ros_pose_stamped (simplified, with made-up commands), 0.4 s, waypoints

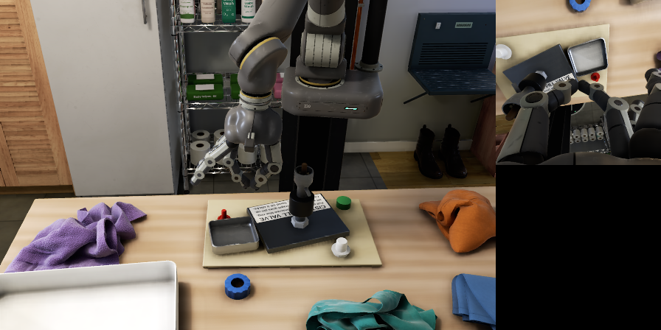R 612 -148 171, 0 -4 -100, -2 -100 4, 0, tips 0 -12 176, 30 111 167, 0 8 178, -30 111 168. Camera 1445 -56 749, -83 -10 -54, -12 99 1
pose: {position: {x: 0.6122, y: -0.1483, z: 0.1714}, orientation: {x: 1.000, y: -0.012, z: 0.000, w: 0.022}}
gripper: {position: 0.0000}
thumb: {thumb_x: 0.0000, thumb_y: -0.0117, thumb_z: 0.1761}
index: {index_x: 0.0303, index_y: 0.1108, index_z: 0.1671}
middle: {middle_x: 0.0000, middle_y: 0.0079, middle_z: 0.1779}
ring: {ring_x: -0.0303, ring_y: 0.1112, ring_z: 0.1680}

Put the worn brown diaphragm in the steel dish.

pose: {position: {x: 0.6031, y: -0.1265, z: 0.2042}, orientation: {x: 1.000, y: -0.017, z: -0.001, w: 0.022}}
gripper: {position: 0.0120}
thumb: {thumb_x: 0.0000, thumb_y: -0.0208, thumb_z: 0.1751}
index: {index_x: 0.0303, index_y: 0.1236, index_z: 0.1579}
middle: {middle_x: 0.0000, middle_y: 0.0182, middle_z: 0.1778}
ring: {ring_x: -0.0303, ring_y: 0.1223, ring_z: 0.1596}
